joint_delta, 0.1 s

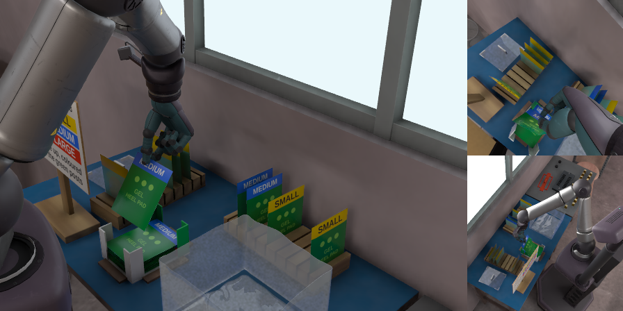R joints 23 34 65 110 -34 55 36, 377 201 180, -54 -13 -83, 77 32 -55, 0, tips 16 39 123, 16 54 124, 7 45 64, -10 42 58, -22 41 52. Torso joints 683. Base. Camera 51 -711 707, 43 77 -48, 87 -49 1

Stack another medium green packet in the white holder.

R516504504508499487486500t500503499i501497499m500500500r500500500l500500500 B500500500
